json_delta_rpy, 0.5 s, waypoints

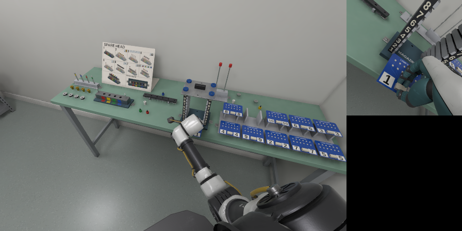R 497 -381 38, 5 -3 -100, 71 -70 5, 9, tips 14 34 125, 24 58 126, 7 58 125, -10 43 56, -22 42 51. Base. Head -28 45. Camera 66 -42 713, 62 -33 -71, -47 -88 0

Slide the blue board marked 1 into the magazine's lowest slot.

{"arm": {"position": {"x": 27.5, "y": -26.8, "z": -1.0}, "rotation": {"roll": -0.7, "pitch": -1.3, "yaw": 0.0}, "grip": 0.00, "thumb": {"thumb_x": 2.1, "thumb_y": 15.8, "thumb_z": -5.3}, "index": {"index_x": -1.3, "index_y": -7.3, "index_z": -2.9}, "middle": {"middle_x": -0.8, "middle_y": -8.8, "middle_z": -4.5}, "ring": {"ring_x": -0.3, "ring_y": -0.6, "ring_z": 0.2}, "little": {"little_x": 0.7, "little_y": -0.8, "little_z": 0.7}}, "base": {"forward": -0.1, "left": -0.3, "turn_left": 0.0}}
